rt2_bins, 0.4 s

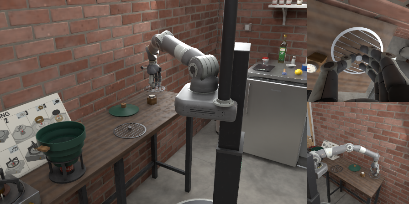R 534 -603 86, -1 -8 -100, -8 -99 8, 17, tips 0 -18 175, 30 14 176, 0 22 179, -30 15 176. Camera -157 1295 762, 32 -87 -37, -94 -34 -2

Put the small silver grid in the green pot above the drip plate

0 131 196 174 128 128 128 252 128 128 128 128 128 128 128 128 128 128 128 128
